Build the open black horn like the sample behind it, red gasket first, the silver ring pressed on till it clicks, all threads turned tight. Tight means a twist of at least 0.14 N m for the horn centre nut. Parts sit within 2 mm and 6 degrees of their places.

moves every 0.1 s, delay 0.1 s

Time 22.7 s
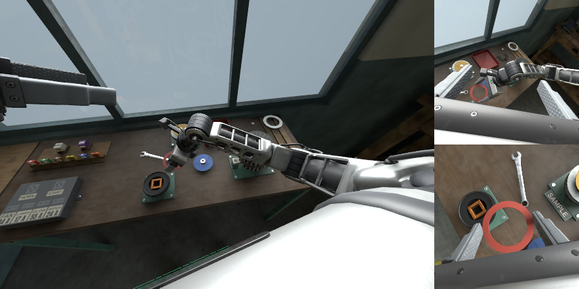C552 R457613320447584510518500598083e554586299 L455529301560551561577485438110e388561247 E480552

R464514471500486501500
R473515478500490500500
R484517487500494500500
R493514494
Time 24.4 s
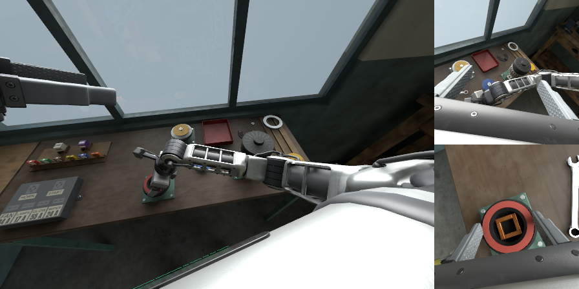C552 R441627305445584498497500600083e542588295 L455529301560551561577485438110e388561247 E480552

hold
R500500500
hold
hold
R500489501e498500500
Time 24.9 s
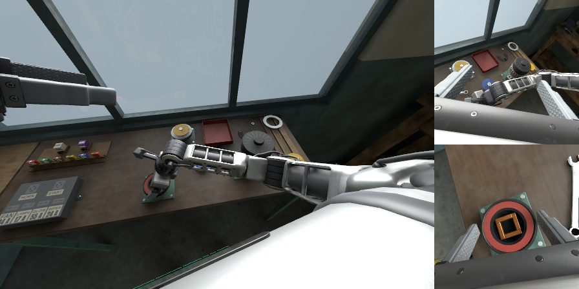C552 R441628305445584498496500600096e542588295 L455529301560551561577485438110e388561247 E480552

R501476502
R509465506500503500500
R520462513500507500500 L501502501500500500496
R530467521500511500500 L504511504499500501500
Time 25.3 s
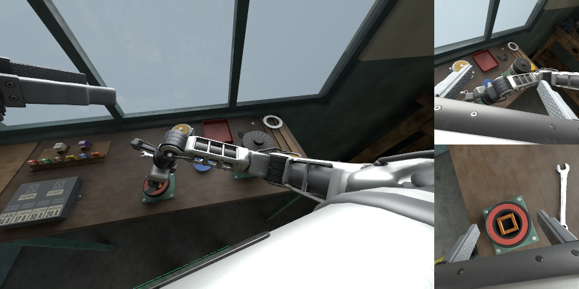C552 R444617307445584500500500600096e543587297 L455529301560551561577485438109e388561247 E480552

R537474526500513500500 L508524508498500503492
R541479528500514500500 L511537513496499505500
R542481528500514500500 L514546516495499506492
R543485529500515500500e532497499 L515550518496499507500
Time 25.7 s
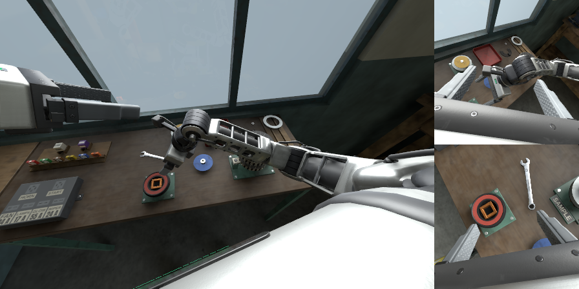C552 R460605318446583511519500598096e554585300 L459541305557557559578487439090e390565246 E480552

R544489530500516500500 L515551518496499507492
R545493530500516500500 L516551517495499506500
R546496530501516500500 L516551517495499506492
R546499530501516500500 L515551517495499507500
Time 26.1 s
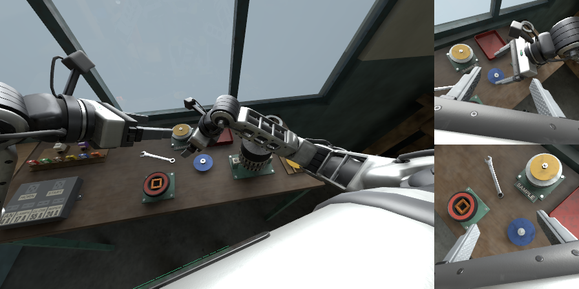C552 R479601331450583523542500591096e569583299 L466564313550566556580490440074e396573246 E480552

R546500531500516500500 L515551517495499507492
R546500531500515500500 L515550518495499507500
R546500530500515500500 L515550518496499506492
R546500530500516500500 L515550517496498506500
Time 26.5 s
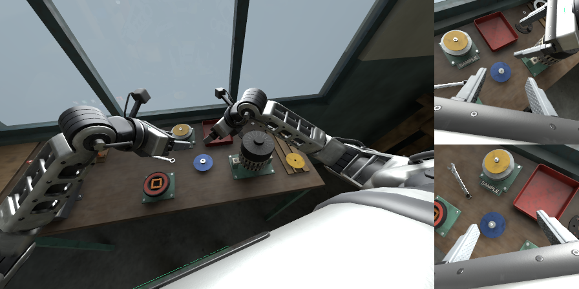C552 R499600344456583535562499579096e583579296 L473586320542575551581494442058e403578248 E480552

R546500530501516500500e522492490 L515551517495498506492e524513507
R547500530501516500500 L516550517495499507500e526511509
R547501530500516500500 L515549517496499507497
R547500530500516500500 L513544515497499505500
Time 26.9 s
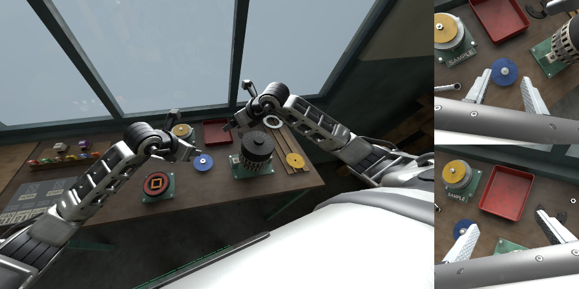C552 R520600357466583545579500562096e593575292 L480608328534582546583498444047e413584251 E480552

R547501530500516500500 L510539513497499503500
R547503529501516500500 L507531510
R547507529501516500504 L505523508
R546511528500516500500 L503513504
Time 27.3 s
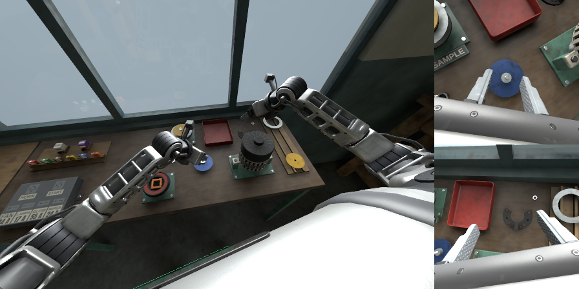C552 R540602370477582552591500541096e600570289 L484624333530585544583500444047e421586254 E480552

R545515528500515500504
R543520526501515500500
R542523525501515500504
R540526524500514500500
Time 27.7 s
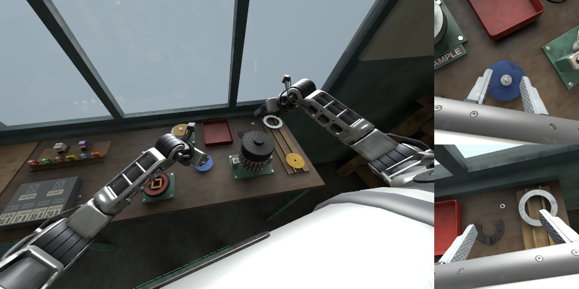C552 R559609382489582556598500519108e601570288 L484626334530585544583500444047e422586254 E480552

R537527524500512500500
R527528519500509500500
R515528514501505499500
R506526511501502499500
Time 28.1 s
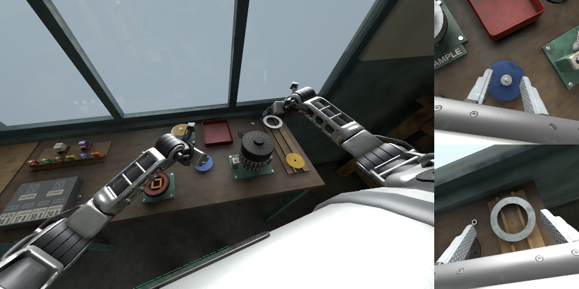C552 R574621391498582557600501503108e597572290 L484626334530585544583500445047e422586254 E480552

R502522508
R499513504
R499504501
hold
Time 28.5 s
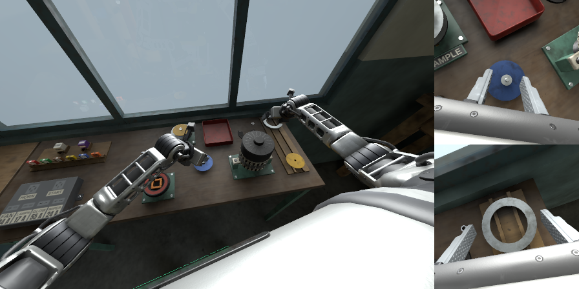C552 R574628394499582557600500503108e592575293 L484626334530585544583500445047e422586254 E480552

hold
L503506501
L506512502
L505516501
L502516500
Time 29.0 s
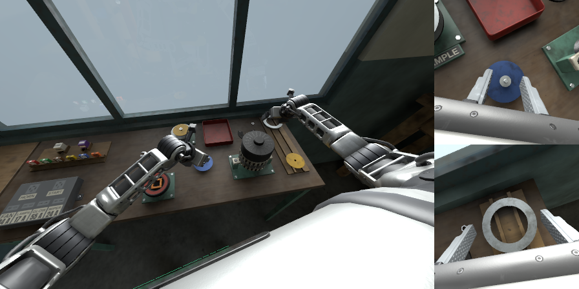C552 R574628394499582557600500503108e592575293 L485628334530585544583500444047e424587254 E480552

L500516499
L500513499
L500508500
hold
